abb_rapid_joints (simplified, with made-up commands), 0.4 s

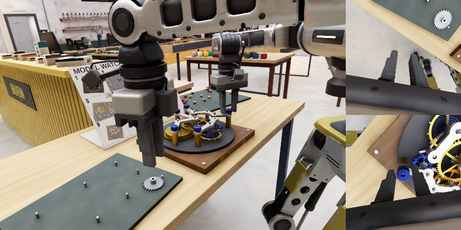R joints 84 40 -86 126 -93 93 158, 328 -113 98, 0 0 -100, 95 30 0, 30. L joints 109 37 -113 70 -72 86 5, 548 265 167, 0 0 -100, -40 -92 0, 22. Torso joints 423. Base. Camera 506 600 363, 1 -93 -36, -100 1 -7
T_ROB_R: MoveAbsJ [83.7,40.1,-85.5,126.4,-93.5,93.1,158.3], v10, fine, tool0;
T_ROB_R: g_MoveTo 30.0;
T_ROB_L: MoveAbsJ [109.2,37.1,-112.5,69.6,-71.9,85.7,5.1], v10, fine, tool0;
T_ROB_L: g_MoveTo 22.2;
Set_torso [423.3];
Set_base [0.0,0.0,0.0];

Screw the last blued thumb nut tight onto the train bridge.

T_ROB_R: MoveAbsJ [84.3,40.0,-86.3,126.3,-93.3,92.7,107.9], v10, fine, tool0;
T_ROB_R: g_MoveTo 29.4;
